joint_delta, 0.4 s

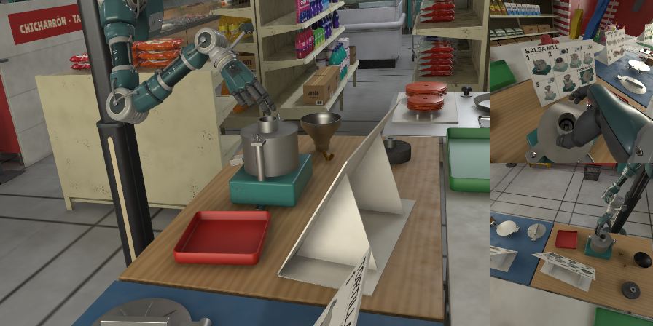R joints 4 27 16 116 6 -84 72, 513 -406 247, 46 18 -87, 35 -94 -1, 78, tips 15 0 125, 24 93 126, 7 93 126, -10 40 66, -22 39 60. Torso joints 842. Base. Camera 690 -1708 588, -17 92 -36, 98 15 -9

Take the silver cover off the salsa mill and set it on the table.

R494496499495495511501501t500500500i500500500m500500500r500500500l500500500 B500500500
